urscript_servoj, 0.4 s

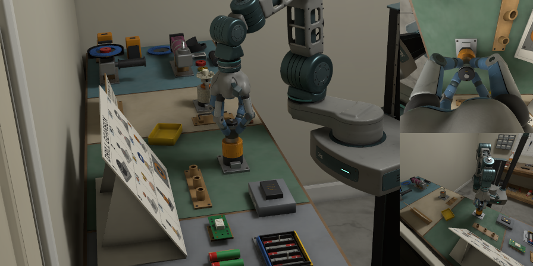R joints 67 -79 -5 119 1 66 76, 410 -94 117, 0 0 -100, 43 -90 0, 29, tips 0 -23 156, 23 0 157, 0 25 157, -25 0 157. Torso joints 587. Base. Camera 1201 1320 838, -40 -82 -41, -88 46 -6
servoj([1.1709, -1.3814, -0.0844, 2.0715, 0.0098, 1.1500, 1.3239])
rq_move(209)
set_thumb([0.000, -0.023, 0.156])
set_index([0.023, 0.000, 0.157])
set_middle([0.000, 0.025, 0.157])
set_ring([-0.025, 0.000, 0.157])
set_torso([0.587])
set_base([0.000, 0.000, 0.0000])

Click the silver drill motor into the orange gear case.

servoj([1.1705, -1.3773, -0.0836, 2.0671, -0.0002, 1.1544, 1.3283])
rq_move(201)
set_thumb([0.000, -0.026, 0.156])
set_index([0.027, 0.000, 0.158])
set_middle([0.000, 0.029, 0.157])
set_ring([-0.028, 0.000, 0.157])
set_torso([0.588])
set_base([0.000, 0.000, -0.0001])
